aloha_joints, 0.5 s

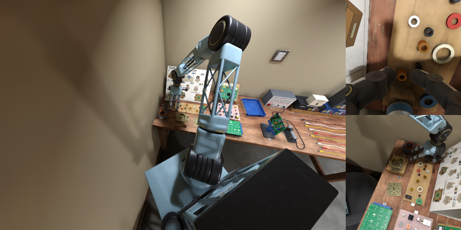R joints 46 45 33 106 -31 37 -144, 672 -223 52, 5 7 -100, -84 55 0, 19, tips 0 -22 175, 30 125 157, 0 20 178, -30 125 157. Torso joints 472. Base. Camera 5 167 836, 53 -29 -80, -49 -87 0
[0.810, 0.782, 0.568, 1.855, -0.534, 0.641, -2.511, 0.12, 0.000, -0.022, 0.175, 0.030, 0.125, 0.157, 0.000, 0.020, 0.178, -0.030, 0.125, 0.157, 0.472, 0.000, 0.000, 0.000]

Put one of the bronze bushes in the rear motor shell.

[0.857, 0.808, 0.628, 1.849, -0.507, 0.629, -2.579, 0.13, 0.000, -0.023, 0.176, 0.030, 0.125, 0.157, 0.000, 0.020, 0.178, -0.030, 0.125, 0.157, 0.472, 0.000, 0.000, 0.000]
